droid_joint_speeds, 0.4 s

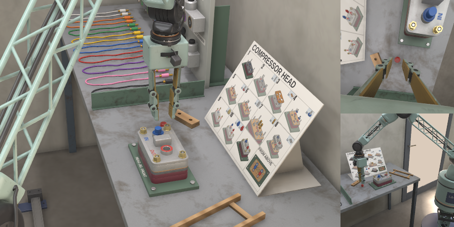R joints 78 49 85 0 47 143, 214 -870 69, 0 1 -100, 65 76 0, 40. Torso joints 99. Base. Camera -591 392 930, 45 -74 -50, -84 -54 3

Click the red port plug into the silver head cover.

[0.00, 0.00, 0.00, 0.00, 0.00, 0.00, 0.77, 0.000, 0.000, 0.000, 0.000]
